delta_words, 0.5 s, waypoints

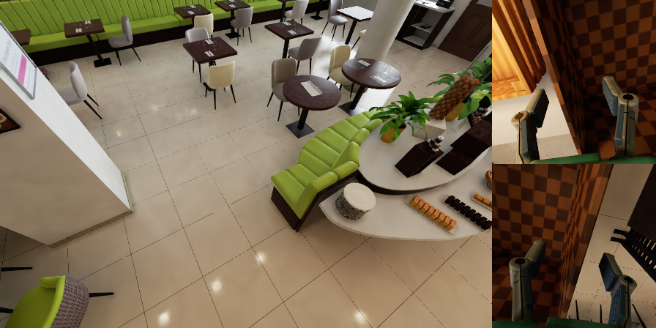R -486 1402 -1834, 0 100 0, -87 0 -49, 69. L -290 1402 -1724, 0 100 0, -87 0 -49, 70. Base. Camera 2427, 1 79 61, 100 -2 0

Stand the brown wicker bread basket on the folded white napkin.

R near 1 tipaway 0 close 40 L up 1 close 40 B500500500
